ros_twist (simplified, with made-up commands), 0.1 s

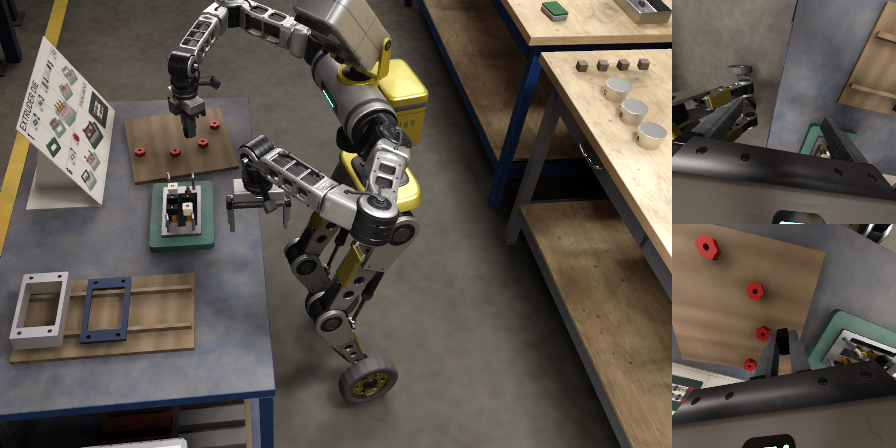R 430 -215 122, 0 0 -100, -37 93 0, 15. L 360 242 180, 0 0 -100, 98 -21 0, 110. Base. Camera 646 1340 1320, -28 -65 -71, -94 34 6

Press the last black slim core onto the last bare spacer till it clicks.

right_twist: {linear: {x: 0.063, y: 0.262, z: -0.001}, angular: {x: 0.02, y: -0.01, z: -0.92}}
right_gripper: {position: 0.000}
left_twist: {linear: {x: 0.000, y: 0.000, z: 0.000}, angular: {x: 0.00, y: 0.00, z: 0.00}}
left_gripper: {position: 0.110}
cmd_vel: {linear: {x: 0.000, y: 0.000}, angular: {z: 0.00}}
